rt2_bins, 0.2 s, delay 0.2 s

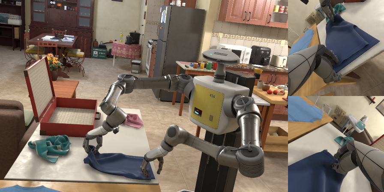R 758 -150 48, 2 -1 -100, 88 -48 2, 3, tips 18 45 132, 25 64 135, 6 64 135, -11 61 131. L 550 99 23, -11 5 -99, -87 48 12, 39, tips 14 -23 134, 25 -78 135, 7 -78 135, -11 -79 132. Base. Camera 1338 996 762, -58 -76 -29, -81 57 11

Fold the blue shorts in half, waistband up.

0 120 134 143 125 122 129 255 128 128 128 128 127 127 128 127 128 128 127 128 128 128 128 128 128 128 159 128 128 128 128 128 128 128 128 128 128 128 128 128 128 128
